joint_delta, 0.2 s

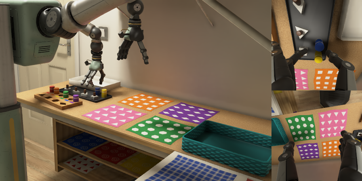R joints 161 64 -145 130 -84 28 54, 380 -363 1110, 0 1 -100, 1 100 1, 126, tips 0 -75 145, 23 74 147, 0 74 147, -23 74 147. L joints 100 13 -126 82 -58 14 -19, 574 93 867, -1 1 -100, 100 0 -1, 51, tips 0 35 145, 23 -101 131, 0 -33 147, -23 -102 129. Torso joints 761. Base. Camera -724 -1275 1373, 75 60 -28, 64 -77 3

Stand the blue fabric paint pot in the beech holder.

R500500500501500500500500 L470488490461516496484501t500501500i500497498m500500500r500500500
